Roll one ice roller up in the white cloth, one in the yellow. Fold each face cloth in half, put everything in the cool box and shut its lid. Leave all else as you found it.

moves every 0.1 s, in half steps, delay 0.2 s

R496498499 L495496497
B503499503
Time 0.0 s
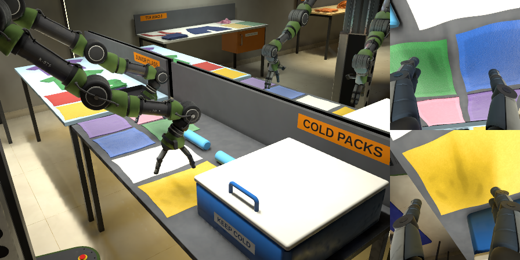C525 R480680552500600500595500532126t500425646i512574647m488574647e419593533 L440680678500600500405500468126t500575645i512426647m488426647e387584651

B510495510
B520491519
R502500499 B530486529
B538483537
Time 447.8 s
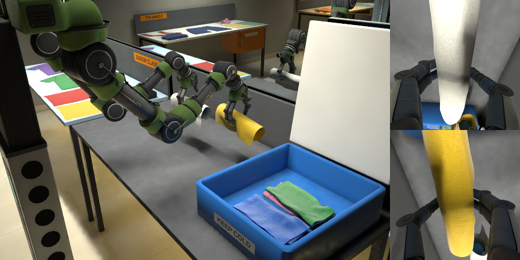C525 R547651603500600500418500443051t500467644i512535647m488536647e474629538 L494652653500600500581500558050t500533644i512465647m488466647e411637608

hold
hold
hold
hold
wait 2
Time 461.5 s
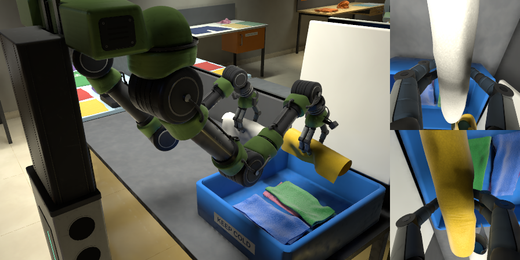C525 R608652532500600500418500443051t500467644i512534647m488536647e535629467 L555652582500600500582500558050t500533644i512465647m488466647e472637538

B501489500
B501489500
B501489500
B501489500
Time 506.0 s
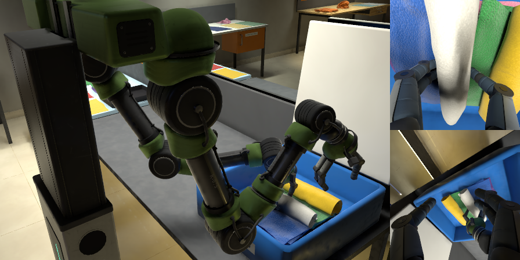C525 R603639461514598511403515482073t500454646i512545647m488545647e524648426 L578694511500600500581500559050t500532644i512465647m488466647e477642502

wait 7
L497498498
L497502498t500482496i500517497m500516497
L497504498t500497500i500504499m500503499
Lt500510501i500494500m500493500
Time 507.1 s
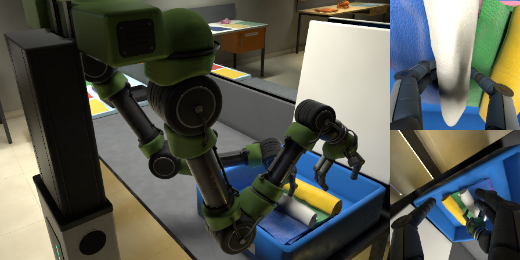C525 R603639461514598511403515482073t500454646i512545647m488545647e524648425 L578694511500600500581500559050t500532644i512465647m488466647e477642502

Lt500512501i500492500m500491500
Lt500512500i500491500m500490500
L496500500t500506500i500495500m500495500
Lt500501500i500499500
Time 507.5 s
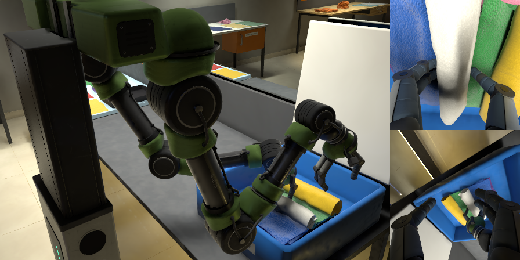C525 R603639461514598511403515482073t500454646i512545647m488545647e524648426 L578695511500600500581500559061t500539646i512461647m488462647e477642502

hold
hold
hold
R497496501
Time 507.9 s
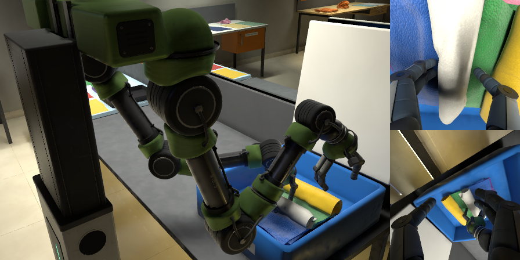C525 R603639461514598511403515482073t500454646i512545647m488545647e524648425 L578695510500600500581500559070t500544646i512457647m488457647e477642502

R497490501e502492501 L497492501e502492501
R497478501e502480501 L497480501e502480501
R497464501e502464501 L497462501e502464501
R497448501e503452502 L497446501e502452501
R497434501e509444505 L497434501e502446501
R497430501e510440506 L497432501e502444501
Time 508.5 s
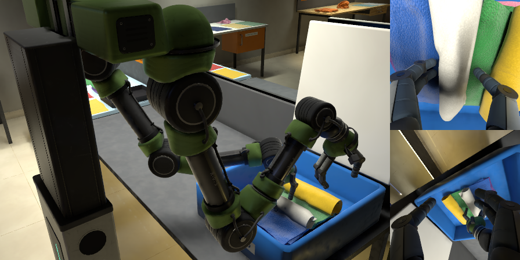C525 R603636461514598511403515482073t500454646i512545647m488545647e524646426 L578693510500600500581500559070t500544646i512457647m488457647e477640502

R497434501e507442504 L498436499e502444501
R497442501e502444501 L498442499e502444501
R496444500e500444500 L498444499e502444501
R496444500e500444500 L497444501e502444501
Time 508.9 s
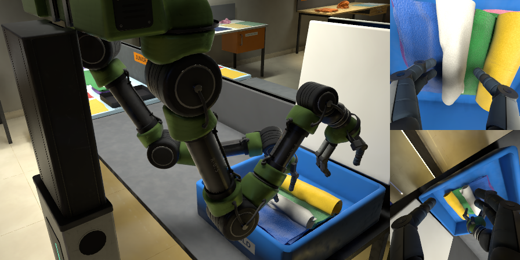C525 R603626461514598511403516482073t500454646i512545647m488545647e525637426 L578682511500600500581500559070t500544646i512457647m488457647e477632502

R496444500e500444500 L497444501e502444501
R497444501e502444501 L497444501e502444501
R497442501e502444501 L497442501e502444501
R497442501e502444501 L497442501e502444501
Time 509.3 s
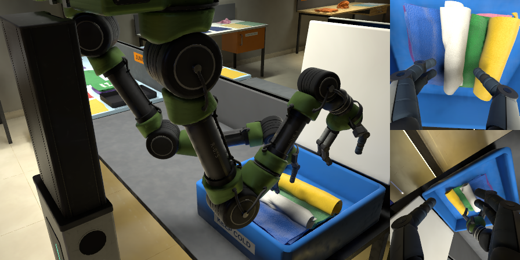C525 R603618461514598511403515482073t500454646i512545647m488545647e525628426 L578674510500600500581500559070t500544646i512457647m488457647e477623502

R497444501e500444500 L497444501e502444501
R497444501e500444500 L497444501e502444501
R496448500e497446498 L497450501e500444500
R496458500e492450498 L497458501e500446500
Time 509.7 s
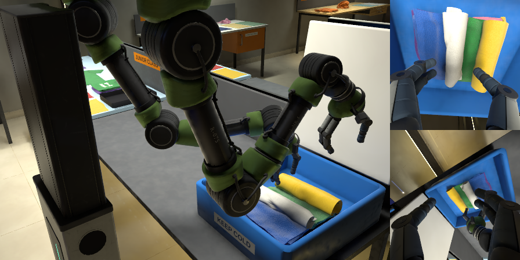C525 R603609461514598511403515482073t500454646i512545647m488545647e525620426 L578665510500600500581500559070t500544646i512457647m488457647e477614502

R496474500e492466498 Le500462500
hold
hold
hold
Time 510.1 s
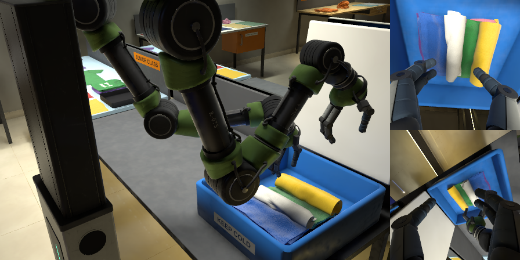C525 R603602461514599511403515482073t500454646i512545647m488545647e524612426 L578658511500600500581500559070t500544646i512457647m488457647e477606502

Rt500502500i500498500m500498500 L495490516498500496500t500498500i500502500m500502500
Rt500505500i500495500m500496500 L490486531496498495500t500497500
L485480547494496494500t500492499i500506499m500506499
Rt500505500i500495500m500495500 L482478557492494493500t500497500i500502500m500502500
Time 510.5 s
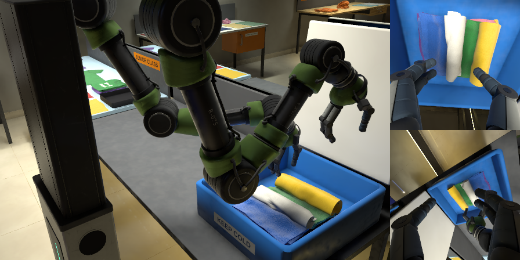C525 R603602461514599511403515482073t500455646i512545647m488545647e524611426 L578657511500600500581500559070t500544646i512457647m488457647e477605502

Rt500505500i500495500m500495500 L480474563492494493500t500501500
R497496501i500495500m500495500 L482472568491494492500t500503500
R494488506499500497500i500498500m500498500 L484470572491494492500t500502500
R490478513500498496500t500508499i500494499m500494499 L485468575491494492500
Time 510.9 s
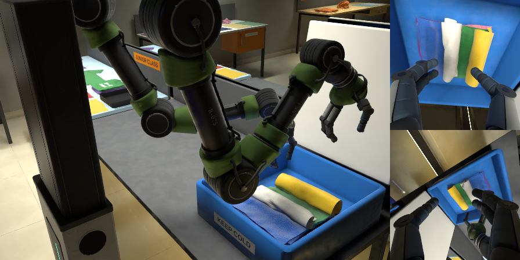C525 R603601461514598511403515482062t500460646i512539647m488540647e524611426 L576654519504600496579499561062t500540645i512460647m488460646e474607505

R486468519501496494500t500501500i500499500m500498500 L487462579489492491500
R483462525503494495500 L486460581489492491500
R483458527504494493500m500501500 L489456584487492490500
R482454529504494493500 L490454585488492488500
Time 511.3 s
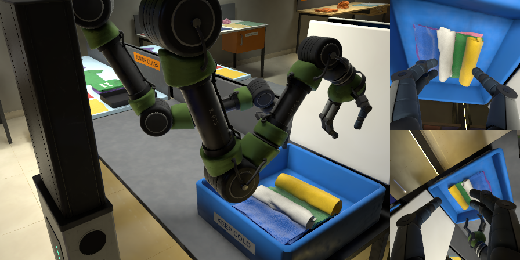C525 R602599462515598511403517481051t500466645i512534646m488535647e524611426 L574650530508599491577499564065t500542645i512460647m488460647e471607509

R482452534502494492500 L494452587487490487500
R481450535502494492500 L494450587485488486500
R482446538502492492500 L494446590483488485500
R482446541502492492500 L497442594482488484500
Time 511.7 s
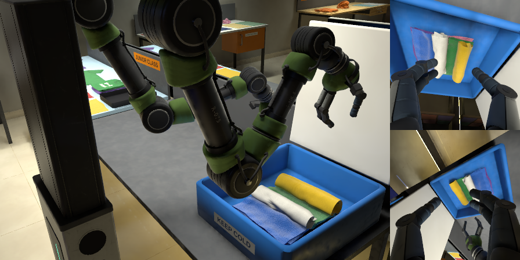C525 R600592467519597513405521478055t500464646i512535647m488535647e526610429 L573643544515598485574499567065t500542645i512460647m488460647e471607515

R480444544502492492500 L500436596482486484500
R482444545502492492500 L503434595482486484500
R481442547502492492500 L505434592480486483500
R483442548501490494500 L508432591480486483500
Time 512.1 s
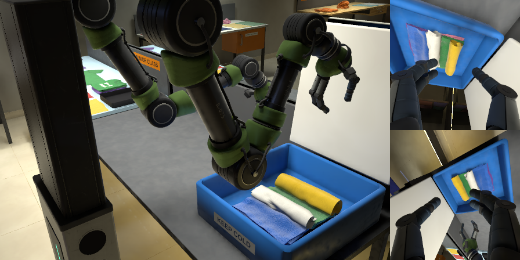C525 R597584474522596515407526475055t500464646i512535647m488536647e530607434 L573634558524594477569500572065t500542645i512460647m488460647e473605522

R482440550501490494500 L511430589481486481500
R483442551500490496500 L516428585481486481500
R484442553500492496500 L522430579481486481500
R486444554500492496500 L528430573480486483500
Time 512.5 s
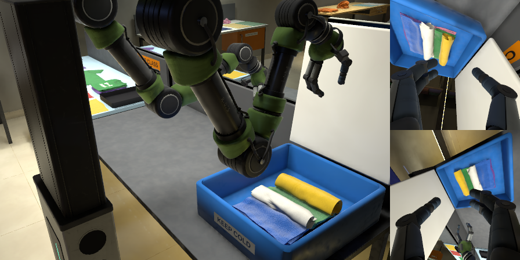C525 R595575481525595517409529470055t500464646i512535647m488536647e534604442 L575623573534589469563503577065t500542645i512460647m488460647e476601531

R486444557500492496500 L533432569482486484500
R488446558500490496500 L537432567483486485500
R491446558500490496500 L540432564485488486500
R492448556499492497500 L541432563485488486500
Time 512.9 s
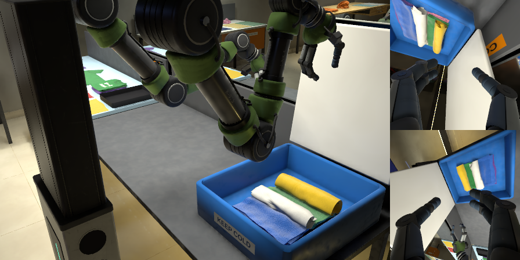C525 R593566491527595518411532466055t500464646i512535647m488536647e538598451 L579612585545581463558506582065t500542645i512460647m488460647e480595540

R495450555499492497500 L544434559485488486500
R496454553498492496500 L546438556485488486500
R497456552498492496500 L547444550487490487500
R498458550498492499500 L549448546487490487500
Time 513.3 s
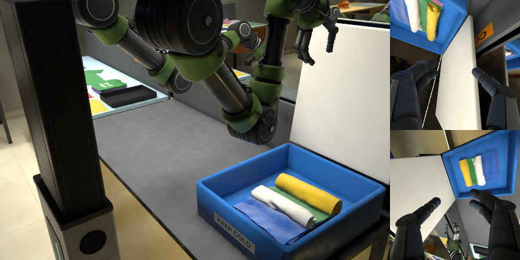C525 R592558500528594519414533462055t500464646i512535647m488536647e541592460 L586602596554574459553509585065t500542645i512460647m488460647e486586549

R500462549497494501500 L549452539490492489500
R502464546497494501500 L551456531494494491500
R506468544496494502500 L553462521496496495500
R507470539496494502500 L554466514498496496500
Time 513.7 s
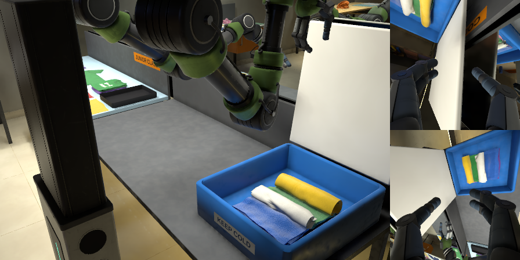C525 R592552509528594519416533458055t500464646i512535647m488536647e542585467 L595594604560567456549512586065t500542645i512460647m488460647e491576555

R507474535497496505500 L553470509
R506476529498496503500 L548474506499496497500
R504484521 L532482501
R501490510499498502500 L516490496
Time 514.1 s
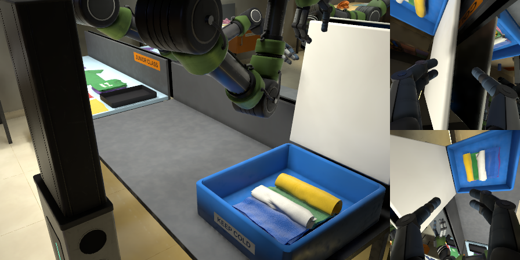C525 R593547516526595517417531454055t500464646i512535647m488536647e544579473 L603588608563564456548513587065t500542645i512460647m488460647e496565559

hold
L499496495500500500500
hold
hold
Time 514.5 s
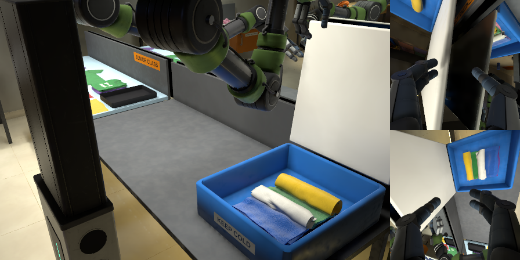C525 R594545519524596517417529453055t500464646i512535647m488536647e545576475 L608586608564564456547513587065t500542645i512460647m488460647e499560560

hold
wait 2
R500500496 L497498493
R501500494 L498498492
hold
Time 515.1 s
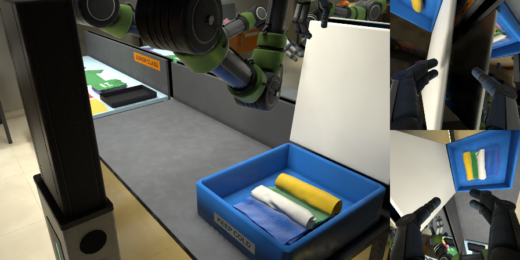C525 R594545519524596517417529453055t500464646i512535647m488536647e545576475 L608586608564564456547513587065t500542645i512460647m488460647e499560560

hold
hold
R498500496
hold
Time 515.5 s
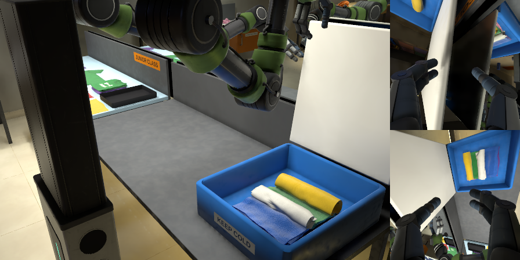C525 R594545519524596517417529453055t500464646i512535647m488536647e545576474 L608586608564564456547513587065t500542645i512460647m488460647e499560559

L499498495
L503498488
L508498479
L512498472
L515496467
L519496465
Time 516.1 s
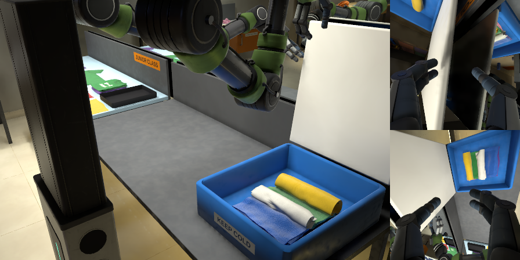C525 R594545519524596517417529453055t500464646i512535647m488536647e545576474 L609586607564564456547513587065t500542645i512460647m488460647e500560559

L521496461
L521498461
L520498463
L519498465
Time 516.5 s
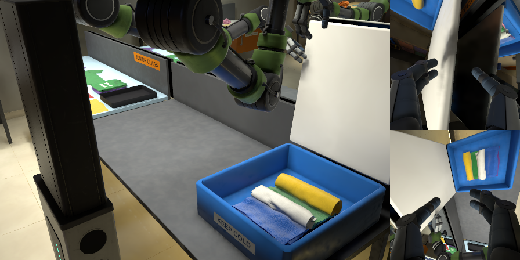C525 R594545519524596517417529453055t500464646i512535647m488536647e545576474 L612586602564564456547513587065t500542645i512460647m488460647e501561556

L516496465
L513498471
L510498476
hold
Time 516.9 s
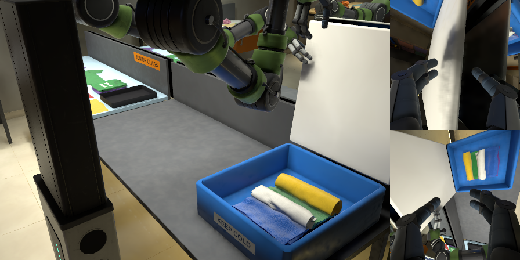C525 R594545519524596517417529453055t500464646i512535647m488536647e545576474 L615586597564564456547513587065t500542645i512460647m488460647e503562554

hold
hold
hold
Lt500497500i500503500m500503500
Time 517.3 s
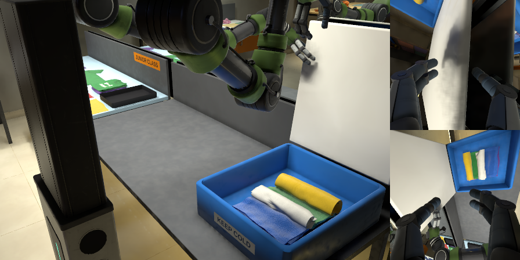C525 R594545518524596517417529453055t500464646i512535647m488536647e545576474 L617586594564564456547513587065t500542645i512460647m488460647e503562552

Lt500488500i500512500m500512500
Lt500488500i500512500m500512500
Lt500488500i500512500m500512500
Lt500488500i500512500m500512500
Lt500488500i500513500m500501500
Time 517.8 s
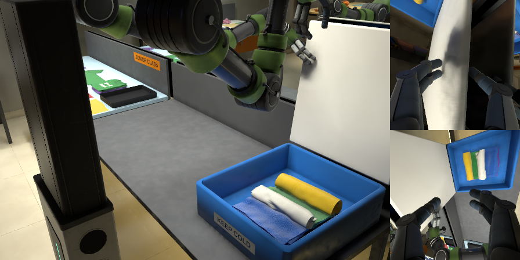C525 R594545518524596517417529453055t500464646i512535647m488536647e545576474 L617586594564564456547513587045t500532645i512469647m488469647e503562552

Lt500488500i500513500
Lt500494500i500505500m500503499
Lt500500499i500501499m500506499
Lt500499498i500504497m500509498
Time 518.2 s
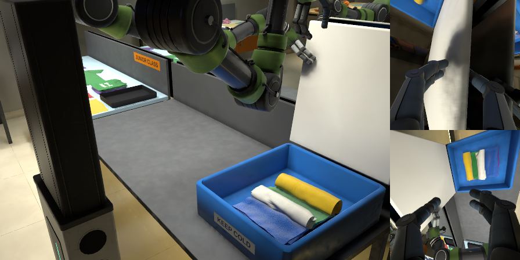C525 R594545518524596517417529453055t500464646i512535647m488536647e545576474 L617586594564564456547513587025t500518646i512480648m488471647e503563552

hold
Lt500496498i500507498m500510498
Lt500496499
hold
Li500505499
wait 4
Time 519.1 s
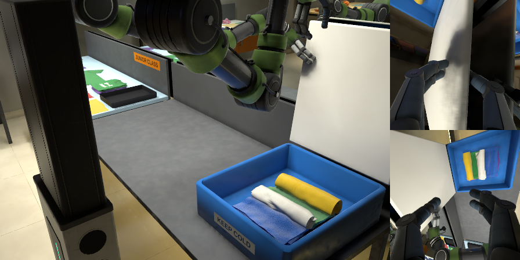C525 R594545518524596517417529453055t500464646i512535647m488536647e545576474 L617586594563564456547513587023t500517644i512480647m488474647e503562552

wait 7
L491496495504498498500
L486496489505498496500
L475496483507498492500
L467494478505500491500
L461494472506500490500
L458496470507500488500
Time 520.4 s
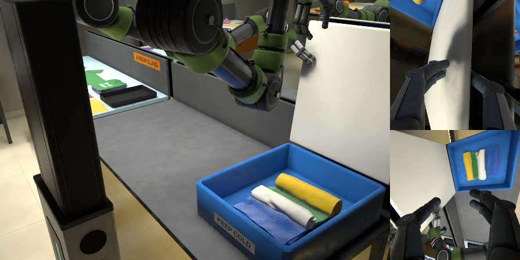C525 R594546519524596517417529453055t500464646i512535647m488536647e545576474 L616586593565563458547511588023t500519645i512482646m488475647e502567551

L458496470510500487500
L456498469510500487500
L454500467510500487500
L453502466508500486500
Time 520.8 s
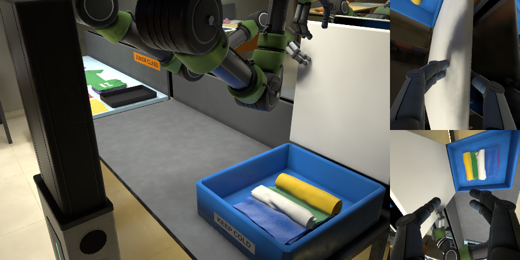C525 R594545518524596517417529453055t500464646i512535647m488536647e545576474 L610585589569561460547504588023t500519645i512482646m488475647e496578547

L451504465509500485500
L449506464509500485500
L447508463511500486500
L447508463511502486500
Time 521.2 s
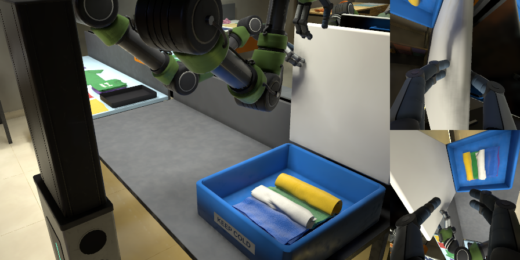C525 R594545518524596517417529453055t500464646i512535647m488536647e545576474 L603585584573558464547496588023t500519645i512482646m488475647e489588542

L449512464512502484500
L449514464510500483500
L451516465510500483500t500494498i500502499m500506499
L451516465511500486500
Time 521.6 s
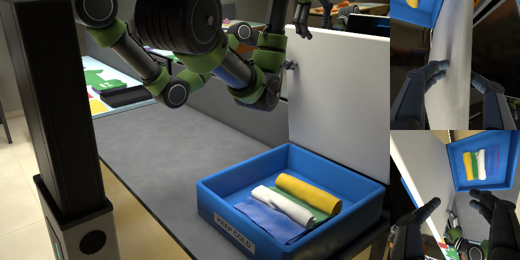C525 R594545518524596517417529453055t500464646i512535647m488536647e545576474 L595586578578554467547486587023t500519645i512482646m488475647e480597536

L453518466511500486500
L454520467511500486500
L456520469509500485500
L458522470508500486500
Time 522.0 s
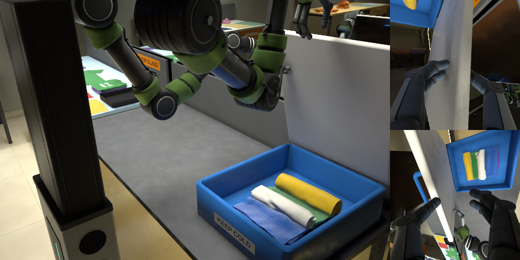C525 R594545518524596517417529453055t500464646i512535647m488536647e545576474 L587588573582548470545477586023t500518645i512482646m488475647e471604529

L461522472508500486500
L463522473509500489500
L466522475509500489500
L469520479508500491500
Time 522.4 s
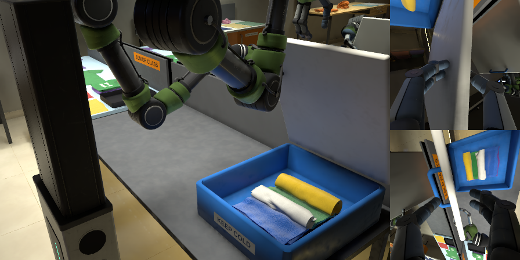C525 R594545518524596517417529453055t500464646i512535647m488536647e545576474 L581591568586543472543469585023t500518645i512482646m488475647e462609522

L474520482506500490500
L479518485505498491500
L486514489
hold
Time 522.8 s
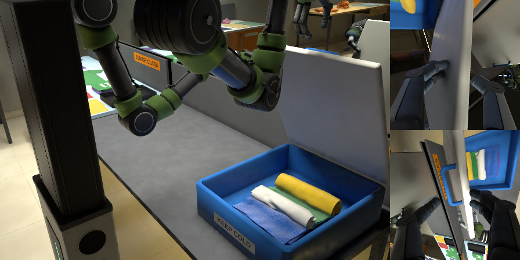C525 R594545518524596517417529453055t500464646i512535647m488536647e545576474 L575593564588539474541462583023t500518644i512481646m488475647e454612517

hold
L502504501500500500500
hold
hold
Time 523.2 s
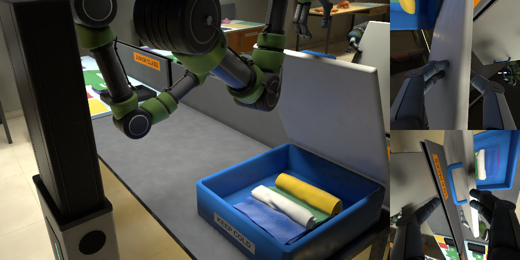C525 R594545518524596517417529453055t500464646i512535647m488536647e545576474 L573595563589537475540460583023t500518644i512481646m488475647e451613515

hold
R503502502499498502500t500505500i500495500m500495500
R508506507495498504500
R513512510494496506500t500505500i500495500m500495500
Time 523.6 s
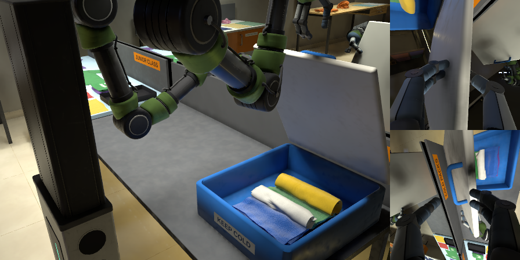C525 R594545518524596517417529453055t500464646i512535647m488536647e545576474 L573595563589537475540460582023t500518644i512481646m488475647e451613515

R513516513493496508500t500501500i500499500m500499500
R515520514492494509500t500506499i500495499m500496499
R515524514491494511500t500502500i500498500m500497500
R515528514490494513500t500505499i500496499m500496499
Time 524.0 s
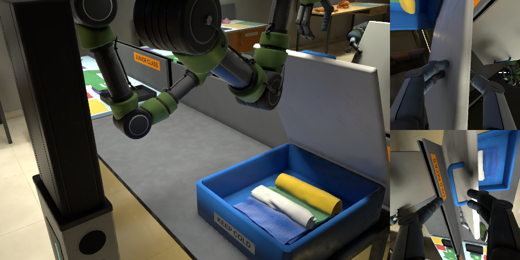C525 R596547520520597514417525451046t500468646i512531647m488531647e546575474 L573595563589537475540460582023t500518644i512481646m488475647e451613515

R514530516490494513500t500499500i500499500m500499500
R512534514490496513500i500500501
R511538513490496513500i500501500
R510542511492496514500
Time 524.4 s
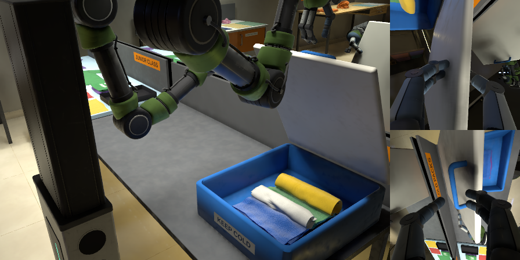C525 R598552522513599509417516447039t500472645i512528646m488528646e548574474 L573595563589537475540460582023t500518644i512481646m488475647e451613515

R511544509491496515500
R509544508491496515500
R509544508490496513500
R508542507490498513500
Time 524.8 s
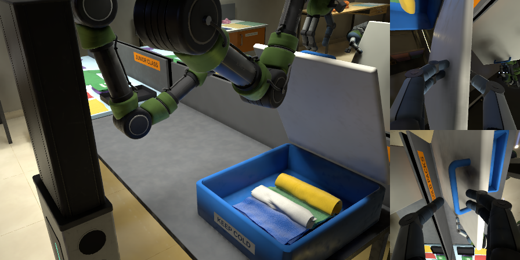C525 R600559524505600504417507444041t500470645i512528646m488528646e549574474 L573595563589537475540460582023t500518644i512481646m488475647e451613515

R510540506493498512500
R510536506494500510500
R510532506496500507500
R509528505
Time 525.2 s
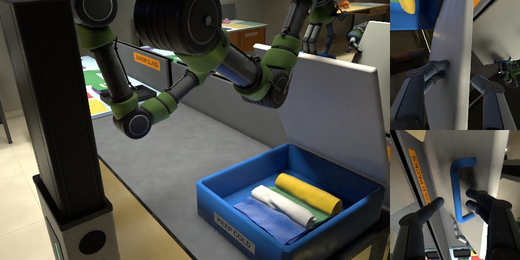C525 R601565526498600498418498443041t500470645i512529646m488528646e550574473 L573595563589537475540460582023t500518644i512481646m488475647e451613515

R507524504
R503516502
hold
R501502498
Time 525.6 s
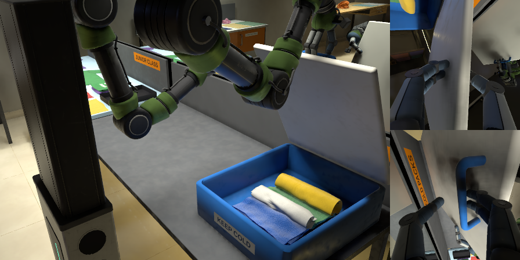C525 R602570527496600497418495443041t500470645i512529646m488528646e550574472 L573595563589537475540460582023t500518644i512481646m488475647e451613515

hold
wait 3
R499500502
hold
Li500502500m500508498
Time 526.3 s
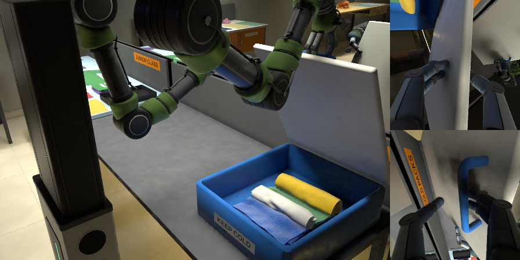C525 R603571527496600497418495443041t500470645i512529646m488528646e550575472 L573595563589537475540460582023t500518644i512481646m488475647e451613515

hold
R498498499
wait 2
Rt500505500i500496500m500496500
hold
Ri500496500
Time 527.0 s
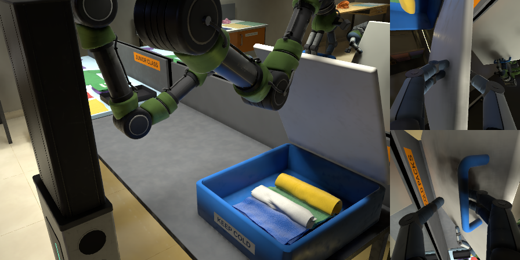C525 R603571527496600497418495443041t500470645i512529646m488528646e550575472 L573595563589537475540460582023t500518644i512481646m488475647e451613515

Rt500504500i500496500m500496500
Rt500504500i500496500m500496500
Rt500504500i500496500
Rt500504500i500496500m500496500
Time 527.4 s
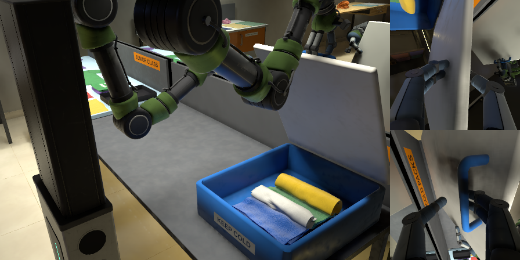C525 R603571527496600497418495443031t500476645i512524646m488523646e550575472 L573595563589537475540460582023t500518644i512481646m488475647e451613515

Rt500504500i500496500m500496500
Rt500504500i500496500
Rt500504500i500496500m500496500
Rt500504500i500496500m500496500
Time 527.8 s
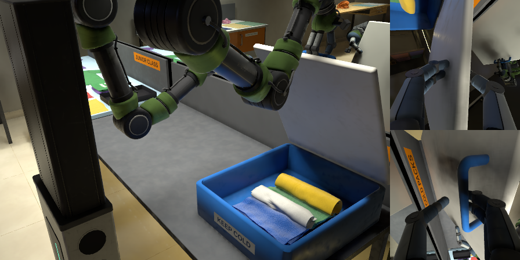C525 R603571527496600497418495443021t500481645i512519646m488519646e550575472 L573595563589537475540460582023t500518644i512481646m488475647e451613515

Rt500504500i500496500
Rt500504500i500496500m500496500
Rt500504500i500496500m500496500
Rt500504500i500496500
